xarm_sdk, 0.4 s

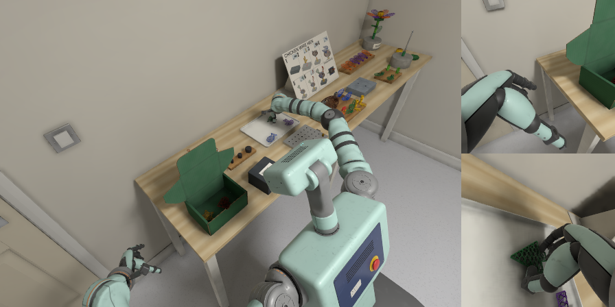R 751 -483 803, 0 0 -100, 74 -67 0, 17, tips 14 18 91, 14 58 91, 5 37 57. L 442 413 974, 0 -57 -82, -100 0 0, 61, tips 13 11 103, 13 -89 104, 5 -37 63. Base. Camera 15 403 1698, 56 -43 -71, -67 -74 -8
right.set_servo_cartesian([750.5, -483.0, 802.5, 179.8, 0.0, 47.8])
right.set_gripper_position(177)
right.move_thumb(13.7, 18.1, 90.6)
right.move_index(14.1, 58.2, 91.4)
right.move_middle(5.5, 36.8, 57.0)
left.set_servo_cartesian([441.7, 412.5, 973.9, -180.0, -34.9, -89.9])
left.set_gripper_position(640)
left.move_thumb(12.7, 10.6, 103.2)
left.move_index(13.4, -88.9, 103.9)
left.move_middle(5.5, -36.6, 62.6)
base.move(0.0, 0.0, 0.0)

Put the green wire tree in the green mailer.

right.set_servo_cartesian([750.0, -481.9, 861.6, 179.8, 0.0, 47.8])
right.set_gripper_position(147)
right.move_thumb(13.6, 18.9, 89.7)
right.move_index(14.2, 55.4, 91.1)
right.move_middle(5.5, 36.8, 56.6)
left.set_servo_cartesian([441.8, 412.5, 973.9, -179.9, -34.9, -90.0])
left.set_gripper_position(642)
left.move_thumb(12.7, 10.3, 103.3)
left.move_index(12.7, -89.1, 104.2)
left.move_middle(5.5, -36.5, 62.5)
base.move(-0.1, 0.0, 0.0)
